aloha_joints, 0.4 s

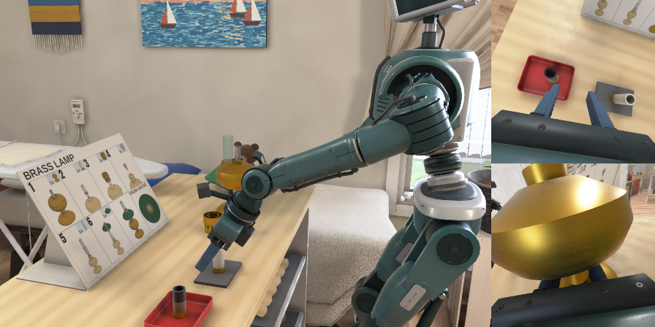R joints 31 21 -50 69 -54 28 -95, 556 9 58, 45 87 -17, 89 -46 0, 38. L joints 54 91 -79 96 -99 33 12, 450 538 110, 54 2 -84, 3 -100 0, 50. Torso joints 420. Base. Camera 117 1373 566, 28 -92 -27, -96 -29 0
[0.948, 1.586, -1.376, 1.668, -1.723, 0.579, 0.203, 0.45, 0.539, 0.362, -0.872, 1.209, -0.935, 0.497, -1.660, 0.35, 0.420, 0.000, 0.000, 0.000]

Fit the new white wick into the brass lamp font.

[0.928, 1.554, -1.345, 1.893, -1.868, 0.633, 0.266, 0.45, 0.539, 0.363, -0.872, 1.210, -0.936, 0.496, -1.659, 0.26, 0.420, 0.000, 0.000, 0.000]
